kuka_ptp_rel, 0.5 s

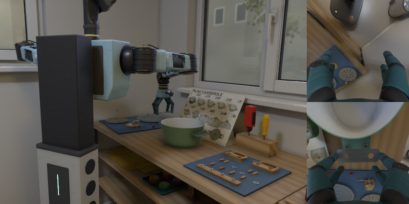R joints 88 25 -100 74 -89 79 82, 545 -118 151, -1 0 -100, -84 54 1, 88, tips 19 -51 131, 19 53 131, -19 43 132, -19 -43 132. L joints 135 80 -124 132 -77 93 158, 350 288 288, -1 0 -100, -30 95 0, 112, tips 19 66 131, 19 -66 131, -19 -66 131, -19 66 131. Torso joints 739. Base. Camera -799 -678 446, 89 42 -16, 42 -91 1

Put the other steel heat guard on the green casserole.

R: PTP_REL {A1 -0.76, A2 -0.93, A3 -0.12, A4 -1.36, A5 -0.11, A6 -0.37, A7 -1.44}
R: GRIP(72.3)
R: SET_thumb({thumb_x 0.0, thumb_y 6.6, thumb_z 0.1})
R: SET_index({index_x 0.0, index_y -10.2, index_z 0.6})
R: SET_middle({middle_x 0.0, middle_y -9.0, middle_z 0.5})
R: SET_ring({ring_x 0.0, ring_y 9.3, ring_z 0.5})
L: PTP_REL {A1 -0.03, A2 0.09, A3 -0.03, A4 -0.07, A5 -0.06, A6 0.01, A7 -0.14}
